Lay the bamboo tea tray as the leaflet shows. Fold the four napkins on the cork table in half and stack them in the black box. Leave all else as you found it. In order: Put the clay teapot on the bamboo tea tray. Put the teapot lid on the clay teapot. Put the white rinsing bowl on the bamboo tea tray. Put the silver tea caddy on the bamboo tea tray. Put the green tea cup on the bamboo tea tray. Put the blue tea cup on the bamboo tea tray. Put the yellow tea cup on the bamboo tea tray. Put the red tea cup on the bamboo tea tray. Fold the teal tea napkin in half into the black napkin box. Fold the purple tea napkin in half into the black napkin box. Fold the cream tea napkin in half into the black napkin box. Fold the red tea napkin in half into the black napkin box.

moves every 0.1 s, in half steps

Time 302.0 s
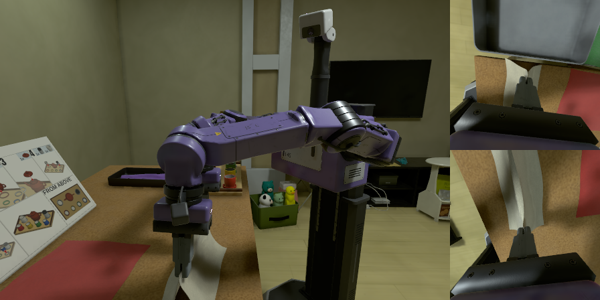C513 R482582397502600490401503511002e505532483 L477582349496599487401497511002e558523386

R502418465481522493500 L463416472478520516500
R505434460480524492500 L461430471477522519500
R504444457477526493500 L459442470477522519500
R504456457477528493500 L459454470476522521500
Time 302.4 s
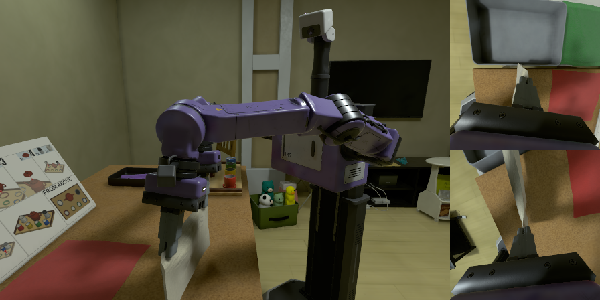C513 R483571392504598480403509522002e508528481 L471570344485596476403490522002e558519388

R502464456476528494500 L459462470477522522500
R500472455476528494500 L459470470479522523500
R501476454478528495500 L461474471479522523500
R501480454477530497500 L461476471480520526500
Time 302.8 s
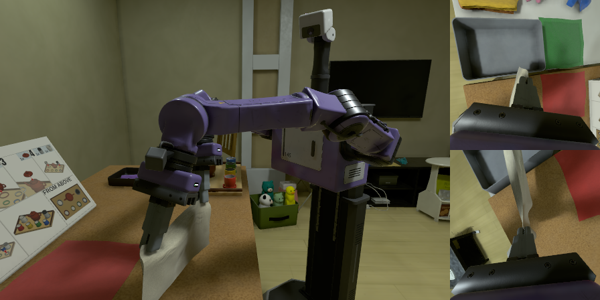C513 R483566385503595468407515535002e509527481 L465565340471590468408483535002e560517387

R502482452477530497500 L462480474480520526500
R500482453476530499500 L462482474482518527500
R500484453476528499500e500502500 L463484476483518525500
R500486453476528499500 L463486476483518525500
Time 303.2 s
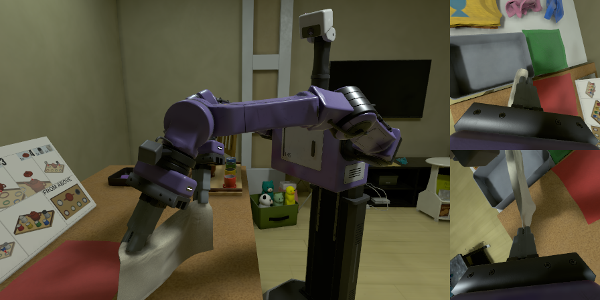C513 R483563378498590456414521547002e510526481 L459562336456582464415475546002e562516385

R500490455478526500500 L466488478485516524500
R500492460479524501500 L470490480486514522500
R499494466484520501500 L475492483490512520500
R500494473488516501500 L482494486492510516500
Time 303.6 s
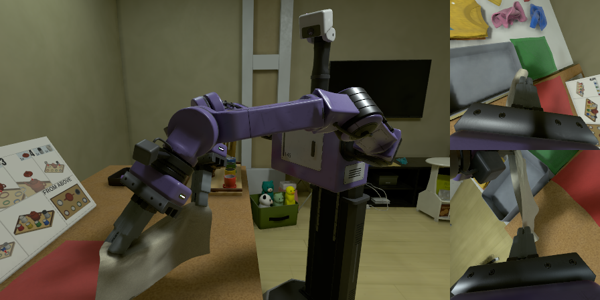C513 R483562371492585447421527555002e510526480 L455561333444574462422469554002e564516383

R500496482491512500500 L487496491
R501498489 L491498495496504507500
hold
hold
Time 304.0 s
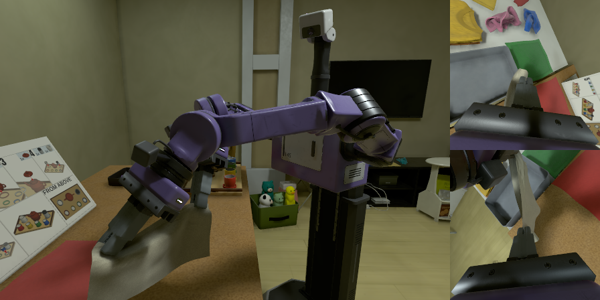C513 R483561369489583445424529558002e512527479 L453560332440570462425467557002e565517382

hold
hold
hold
hold
hold
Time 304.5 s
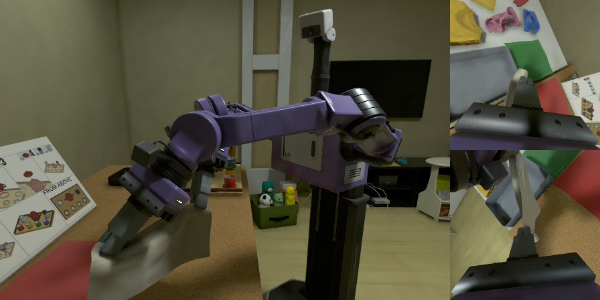C513 R483561369489582444424529558002e512527479 L453560332440570462425466557002e565517382

hold
B500500498
B500500492
B500500481
B500500470
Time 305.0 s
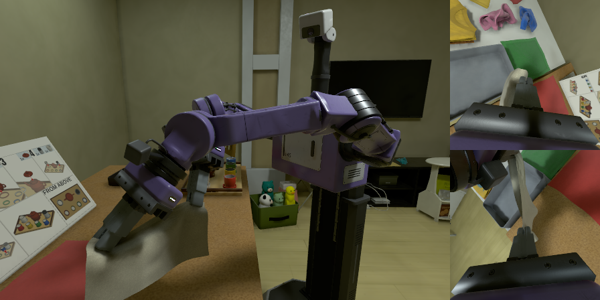C513 R479562372487582445426529561002e511527481 L448560336438570464427466560002e562517383

R497500505 L495500504 B500500460
R497500505500500500500 B500500451
L495500504 B500500443
R500498504 B500500436
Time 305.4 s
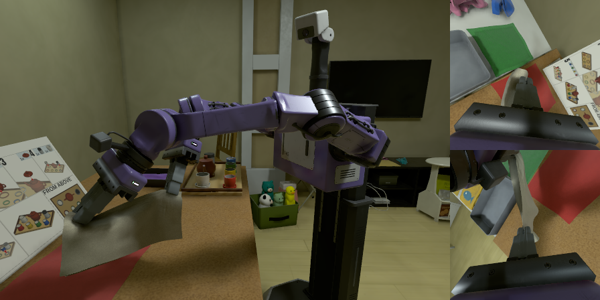C513 R463562390479582447435529571002e510526492 L427560359434570473436466569002e548517388

R500498504 B500500429
B500500423
L498500504 B500500419
R500498504 B500500416
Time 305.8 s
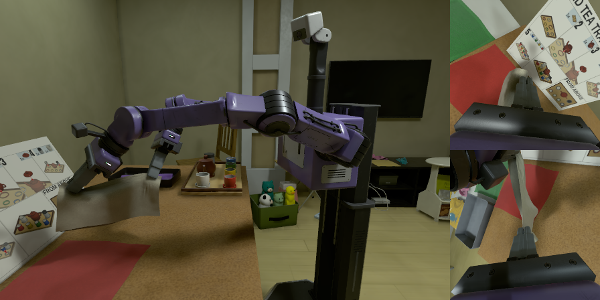C513 R443562421469582453452529583002e511526511 L401560399430570488453466582002e527517400

B500500413
L499498502 B500500412
B500500413
B500500415
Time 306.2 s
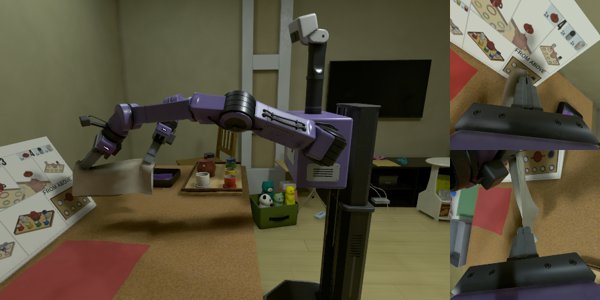C513 R430562461458582462474529592002e518526531 L384560449429570506474467591002e506517420

B500500418
B500500422
B500500427
L499500497 B500500433
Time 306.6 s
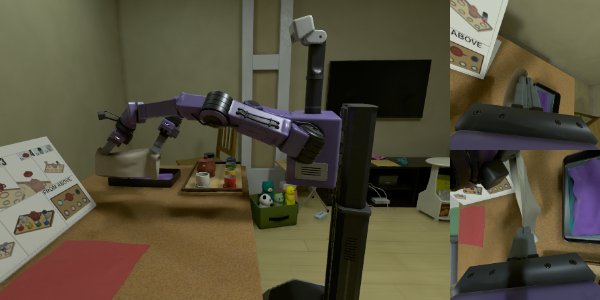C513 R427561497451582472494529595002e528526547 L379560496432570521494467594002e492517442

R501500498 B500500441
B500500450
R502500496 L500500496 B500500459
B500500468
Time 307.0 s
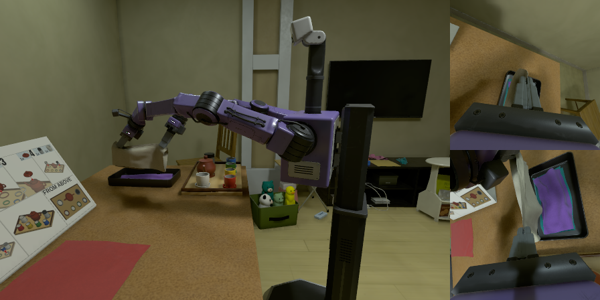C513 R429562520447582479507529595002e536526556 L381560525435570530507467594002e485517458

R502498496 B500500478
L497500496 B500500489
R500498496 L498500495
hold
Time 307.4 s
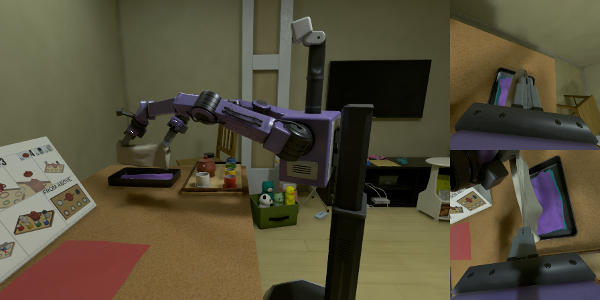C513 R430561525447582481510529595002e539526558 L382560531436570532510467594002e483517462

R500500496
hold
hold
hold
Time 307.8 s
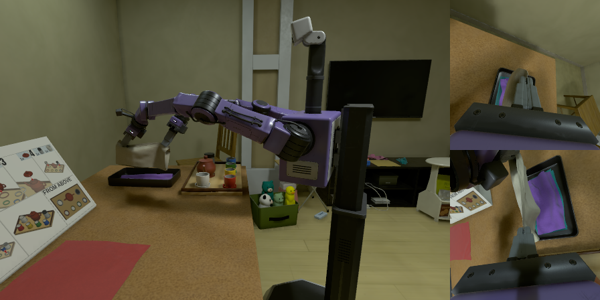C513 R430561524447582481510529595002e539526558 L382560531436570532510466594002e484517461

L500500500
hold
hold
hold
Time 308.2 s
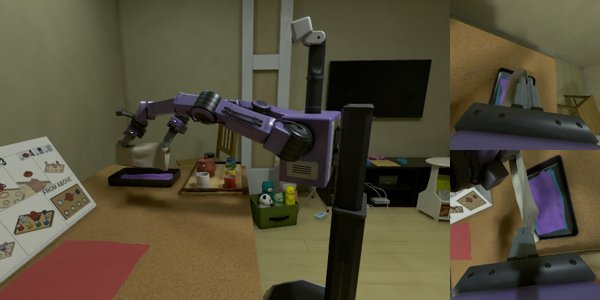C513 R430562524447582481510529595002e539526558 L382560530436570532510466594002e484517461

hold
hold
hold
hold
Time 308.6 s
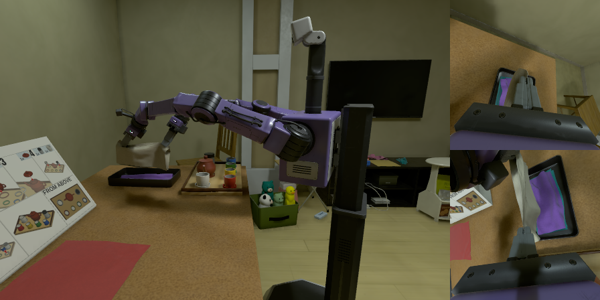C513 R430562524447582481510529595002e539526558 L382560530436570532510466594002e484517461

hold
hold
hold
hold
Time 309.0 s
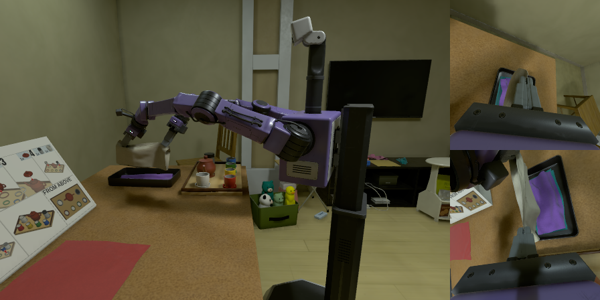C513 R430561524447582481510529595002e539526558 L383560531436570532510466594002e484517461

hold
hold
hold
hold
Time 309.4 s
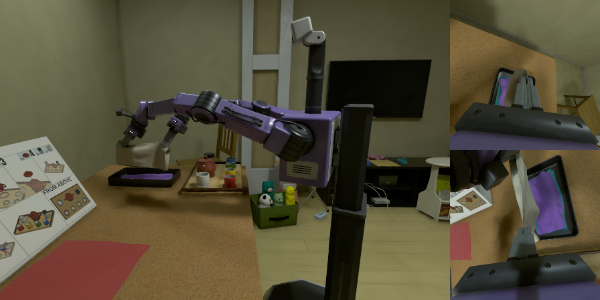C513 R430561524447582481510529595002e539526558 L383560531436570532510466594002e484517461

hold
hold
hold
R499500497499500502500 L499502497
R497504492496502503500 L496504494
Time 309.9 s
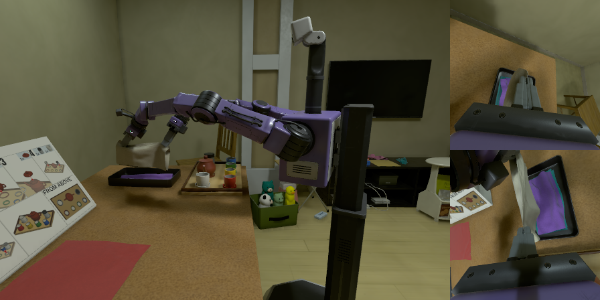C513 R430562524447582480510529595002e539526558 L383560530436570532510466594002e484517461

R494508486493502505500 L492510485500502500500
R491512478490504506500 L489516478
R490518472489502508500 L486526470499502497500
R489524469489502508500 L484534469
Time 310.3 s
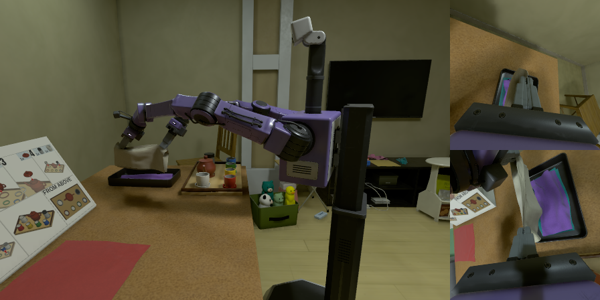C513 R428564520444580477510534594002e539527558 L381563527437571532510467594002e483518459

R490532472491502509500 L486540470496500498500
R493538478494502508500 L489546477496498500500
R497544485 L493550487
R500546496 L497552496
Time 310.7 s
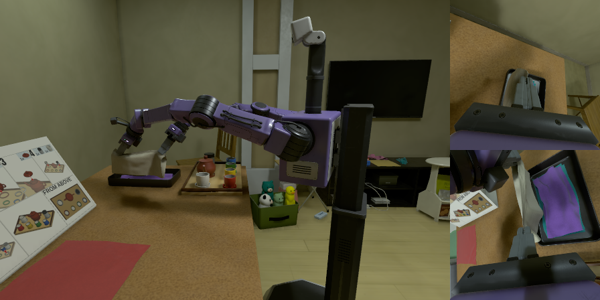C513 R427569517441577476510537592002e538529560 L380570524438572531510468594002e482520458

R503544511 L500548513499500502500
R504538527 L502540528501500503500
R507534539499498497500 L502534539502500505500
R508530545 L504532545504498506500
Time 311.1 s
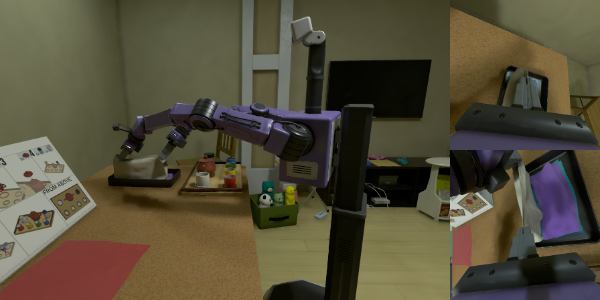C513 R427575521441577475510537592002e538530563 L380576527437571531510468594002e481522461

R508532545499498493500 L503530547505498507500
R508532545501498494500 L504532545507498508500
R507536544502498492500 L502534544507498508500
R507536544502498492500 L503534542507498508500
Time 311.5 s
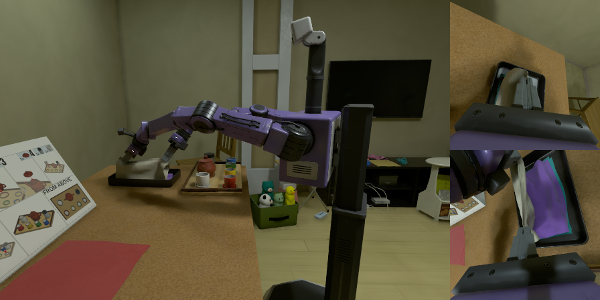C513 R428580527443578475510537593002e539532568 L381581534434568532510465593002e482525465

R508538542502496492500 L502534544505496507500
R508538542 L503536542504496506500
R509540540503498495500 L503536542503498508500
R507540539 L502536539503498508500
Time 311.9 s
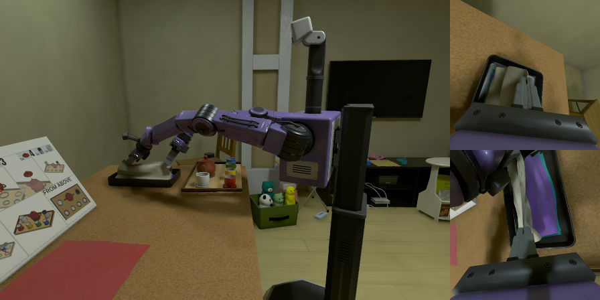C513 R429586534446580475510535593002e539535571 L381586540432565533510464593002e482528471

R507538535 L502534535504498506500
R506534532 L501530532504498505500
R505526525501500498500 L501524525
R504518518 L501516521505500503500
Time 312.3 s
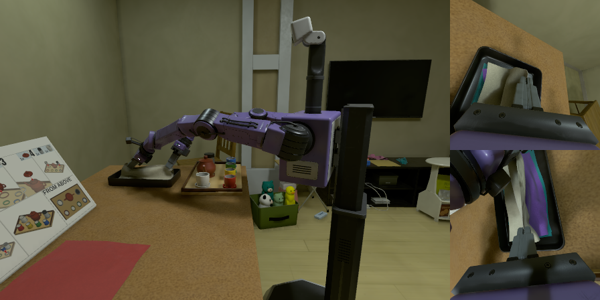C513 R429591538447581475510535593002e539537574 L382591545430564533509462592002e483532476

R503510511
hold
R504502502 L498500504
hold
hold
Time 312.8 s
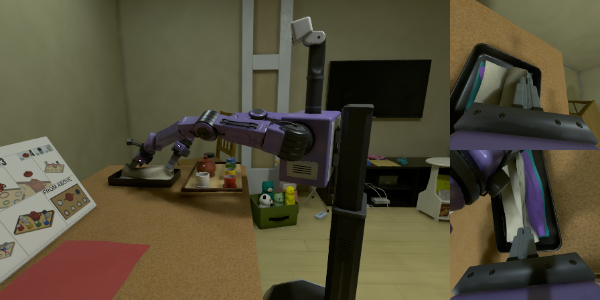C513 R429592539447581476510535593002e539538574 L382592546430563534510461592002e483533477

R502500501
R502500501500498500520 L499500502500500500520
hold
L499500502
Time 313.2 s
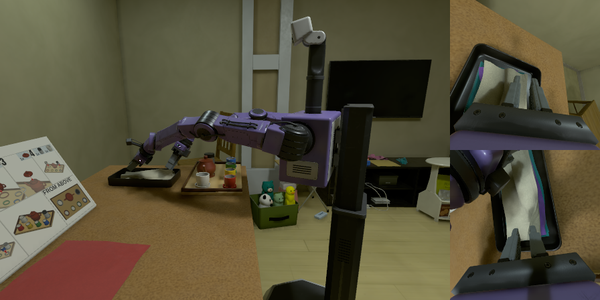C513 R430592539447581475510535593022e539538574 L382592546430563534510461591022e483534477

hold
hold
hold
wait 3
R502500505503502499500 L500498504501498503500
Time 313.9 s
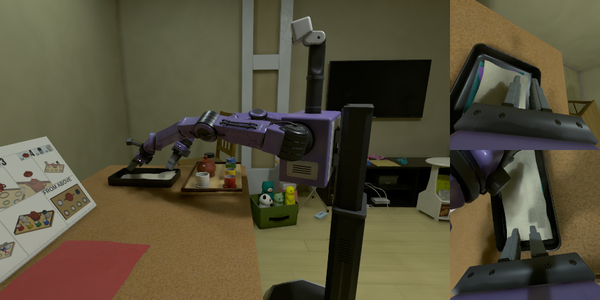C513 R430592540447581475509535593022e539538575 L382592546430563534510461592022e483534477

R502498510505502498503 L502496510503498504503
R502494521507502499500 L503494520507498504500
R505490530510500498500e503494511 L504488527510498503500
R506480532510500498500e508488515 L505478530511500501500
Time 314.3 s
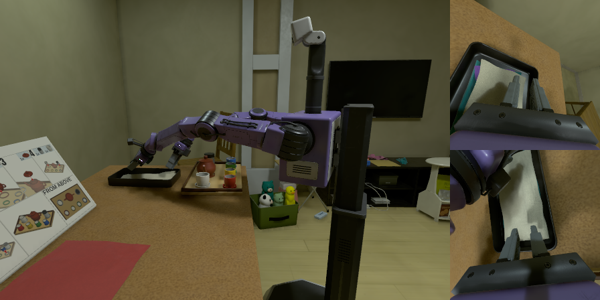C513 R430592542447582478510532594025e540537575 L382591548429561535509459591025e484534478

R508468529510500498500e506482514 L507466526509500500500
R511460519510500498500 L511456519
R512454508508500497496 L511450510504500497496
R513456502 L512450504
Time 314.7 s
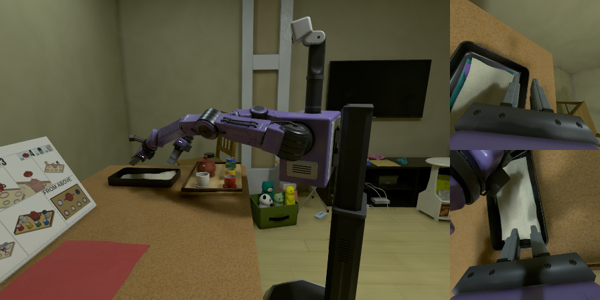C513 R431587546448584482511527596021e541533577 L383585551429560538509455589023e485531479

R511458501505500498500 L512456499501502498497
R509468500504498497500 L509466500
R506476501 L507476499
R504486500
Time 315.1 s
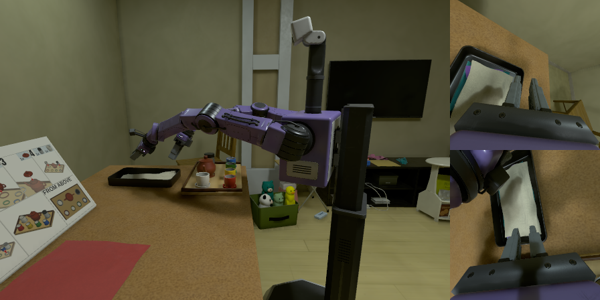C513 R433581546449585484510524596021e541530577 L385580551430560538510455589020e485527477

L503492499501500498500
hold
L500498500
hold
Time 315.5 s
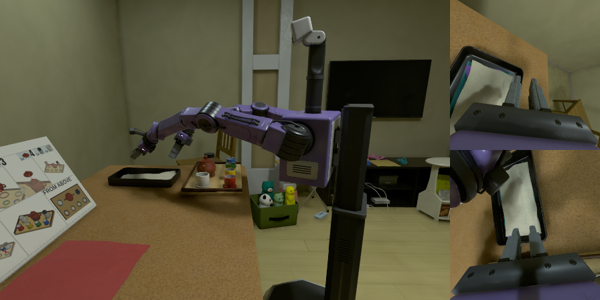C513 R433580546450585484510524596021e541529577 L385579551430560539509454589020e485526477

hold
R505494503501500498500 L503498495498500499500
R514488507504496497503 L508498488496500495505
R527476514505494494500 L515496479493500492500
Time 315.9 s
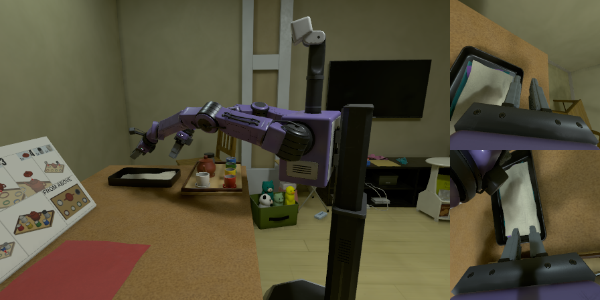C513 R433580546450585484510524597024e542529578 L385579551431561538509455589025e485525476

R537464519506488492503 L522494471489500486505
R551452528508486488500 L528492458485500481500
R562442536510482485504 L534490448483502476506e492472453
R576442544513478484500 L541488438479502471500e495470448
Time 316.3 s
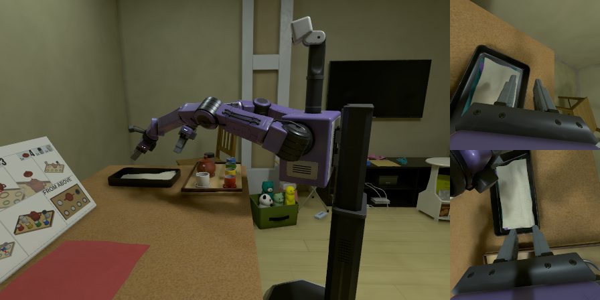C513 R440574550455588485505519598031e545524583 L389578545436569534506460592036e485521472

R584444547515474480500 L547486430478502468505e494470445
R591458551515472480500 L552484425477502466500
R594470553515472479505 L553484424475502465505
R595484556515472479500e544478554 L554484422474502464500
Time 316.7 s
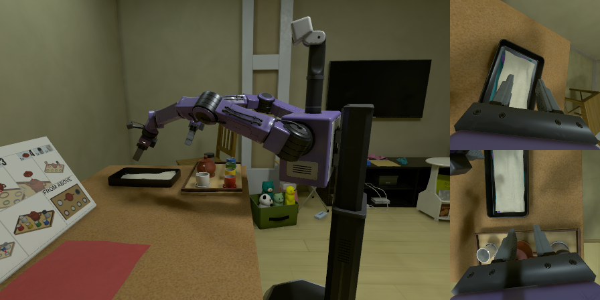C513 R453566557466593486493512599036e551518591 L396576534449582526501471596046e484516464

R595490556516472477503e543484551 L554484422474502464505
R594494557516472477500 L553482419474502464500
R593494555516472477503 L552482421474502464505
R590496553515472479500 L553482424475502465500
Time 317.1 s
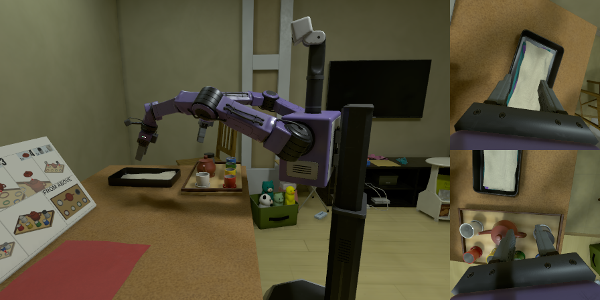C513 R467565566478597490480505598042e558515599 L403573523465593514497484599056e485513459

R586496551515474480500 L550484429476502468500
R576496545512476481500 L544484437479500471500
R563496539510480485500 L536488447483500476503
R548498529509486487500 L526490457487500482500
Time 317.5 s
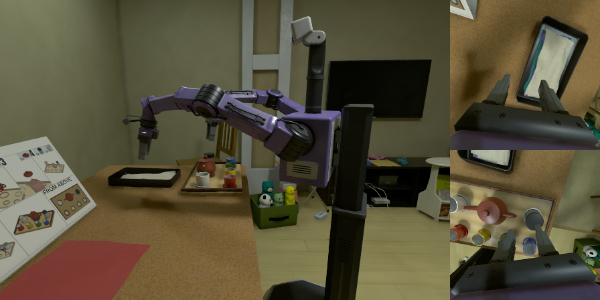C513 R479564573488599495467501594042e565513604 L411571513480598504497496600059e485511456

R534500522507490490500 L518494469491500486500
L510496480493500492500
hold
R504500502
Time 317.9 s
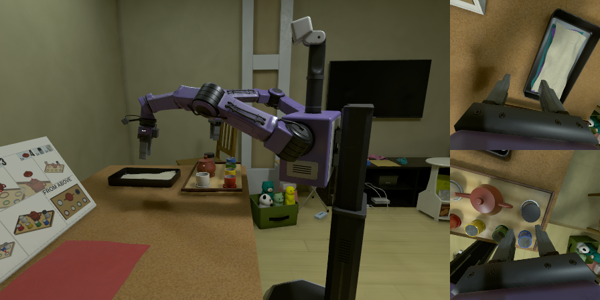C513 R483564575492600497463500593042e567512605 L413570509486599500497500600059e485511455

hold
hold
hold
B500500503
B500500512
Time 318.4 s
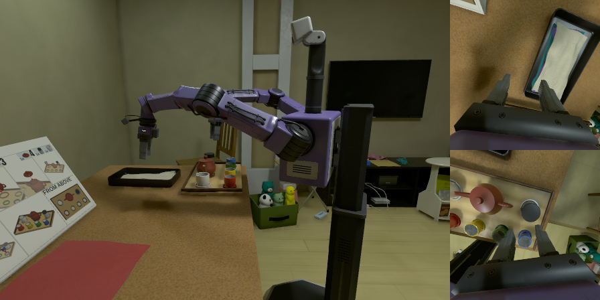C513 R483564575492600497463500593042e566512605 L413570508486599499496500600059e485511456

B500500526
L500500496 B500500541
R498500495 B500500554
L499500493 B500500564
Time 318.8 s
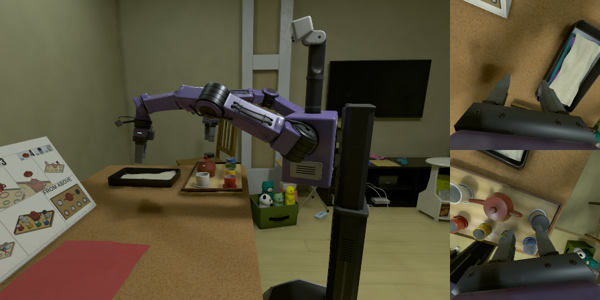C513 R476564564492600496454500589042e555512602 L412570490486599497486501599059e490511445

B500500572
R499498497 B500500577
L501498498 B500500580
B500500581
